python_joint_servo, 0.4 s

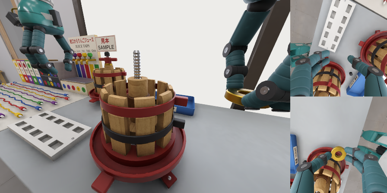R joints 111 42 -78 113 106 -84 -104, 341 -7 215, -1 -1 -100, -95 -32 1, 31, tips 0 -26 145, 12 23 146, -12 23 146. L joints 78 112 -64 122 -71 84 57, 322 414 218, 0 -1 -100, 90 44 0, 45, tips 0 31 145, 12 -30 147, -12 -31 147. Torso joints 478. Base. Head 30 23. Camera 189 46 248, 80 46 -38, 49 -87 0
right.servo_j([1.940, 0.731, -1.359, 1.976, 1.857, -1.474, -1.822])
right.gripper.move(0.031)
right.move_thumb(0.000, -0.026, 0.145)
right.move_index(0.012, 0.023, 0.146)
right.move_middle(-0.012, 0.023, 0.146)
left.servo_j([1.369, 1.952, -1.125, 2.138, -1.240, 1.474, 0.990])
left.gripper.move(0.045)
left.move_thumb(0.000, 0.031, 0.145)
left.move_index(0.012, -0.030, 0.147)
left.move_middle(-0.012, -0.031, 0.147)
torso.move(0.478)
base.move(0.000, 0.000, 0.000)
head.move(0.515, 0.394)

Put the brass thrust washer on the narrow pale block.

right.servo_j([2.058, 0.448, -1.304, 1.588, 1.919, -1.569, -2.040])
right.gripper.move(0.017)
right.move_thumb(0.000, -0.017, 0.143)
right.move_index(0.012, 0.016, 0.145)
right.move_middle(-0.012, 0.016, 0.145)
left.servo_j([1.366, 1.950, -1.128, 2.136, -1.241, 1.472, 0.989])
left.move_thumb(0.000, 0.032, 0.145)
left.move_index(0.012, -0.031, 0.147)
head.move(0.516, 0.393)
